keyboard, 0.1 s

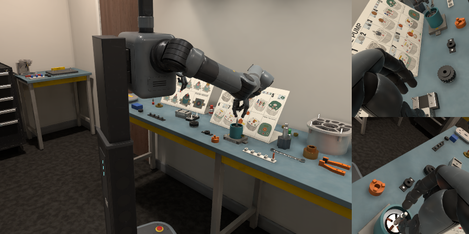R 342 476 1382, -5 99 -15, -86 3 51, 6, tips 17 31 124, 25 63 125, 6 44 75, -13 40 67. L 17 405 1681, 0 100 -1, -94 0 33, 35, tips 17 -21 124, 26 -72 125, 6 -72 125, -13 -41 67. Base. Camera 1443, 0 34 94, 100 -1 0

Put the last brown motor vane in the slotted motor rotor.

R> d11 s24 i1 e4 x1 index 0 -1 0
